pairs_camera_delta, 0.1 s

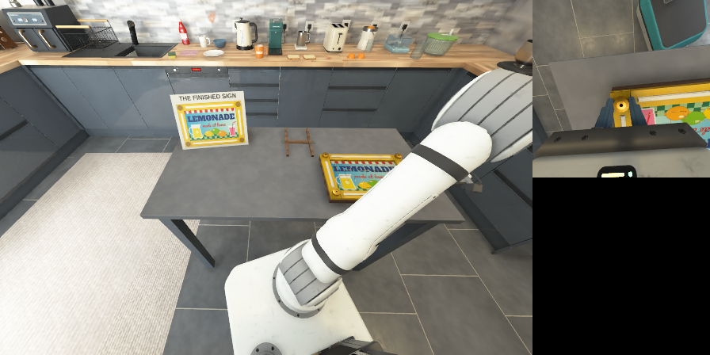R 586 57 657, 0 64 77, -100 -2 2, 26. Base. Head -18 50. Camera 595, 0 -64 -77

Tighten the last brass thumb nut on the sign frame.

position x=+0 y=-1 z=-1 rotation rx=+0.0 ry=+19.1 rz=+22.8 grip=-26 | base forward=+0 left=+0 turn_left=+0.0
